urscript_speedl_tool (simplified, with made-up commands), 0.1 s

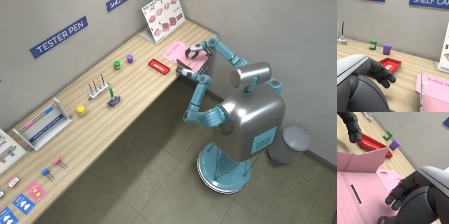R 243 1299 1349, -28 96 2, -96 -28 5, 23, tips 16 28 124, 21 65 126, 4 65 126. L 184 1291 1209, -19 54 82, 97 21 9, 71, tips 15 -4 124, 21 -90 125, 4 -90 125. Base. Camera 2143, 5 84 53, 100 -5 0

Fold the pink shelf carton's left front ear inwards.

right: speedl(in_tool([0.000, 0.000, 0.000, 0.00, 0.00, 0.00]), a=5)
right: rq_move(169)
right: set_thumb([0.000, 0.000, 0.000])
right: set_index([0.000, 0.000, 0.000])
right: set_middle([0.000, 0.000, 0.000])
left: speedl(in_tool([0.019, 0.059, 0.022, -0.04, 0.00, -0.04]), a=5)
left: rq_move(64)
left: set_thumb([0.000, 0.000, 0.000])
left: set_index([0.000, 0.000, 0.000])
left: set_middle([0.000, 0.000, 0.000])
set_base([0.000, 0.000, 0.00])
